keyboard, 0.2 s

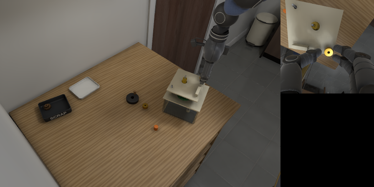R 278 577 626, -1 100 0, 34 0 94, 31, tips 0 -27 177, 15 26 178, -15 26 178. Base. Camera 754, 2 74 67, 100 -3 0

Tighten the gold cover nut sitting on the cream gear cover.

> d1 f2 q21 x1
